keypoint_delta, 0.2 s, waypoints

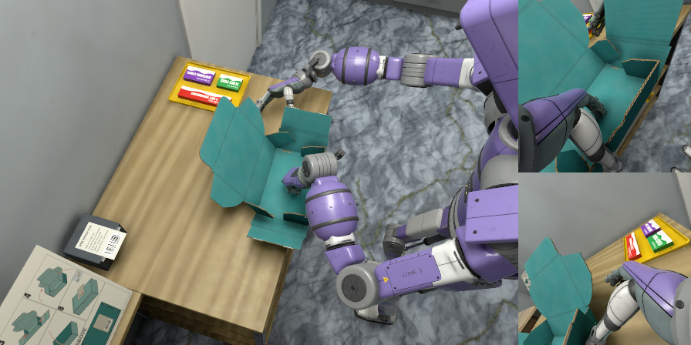R 28 1055 763, -25 32 -91, -93 18 32, 96, tips 14 -13 123, 21 106 124, 4 106 125, -13 107 121. L 117 1102 519, 27 94 -21, 73 -34 -59, 80, tips 15 4 124, 23 -90 125, 6 -91 125, -10 -40 64. Base. Camera 1994, -1 88 47, 100 2 0

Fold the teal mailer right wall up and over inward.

R486499478512478499512494488t501500500m500500500r500500500 L500514499503495496511499489t500495501i500498500m500499500r500500500 B500500500
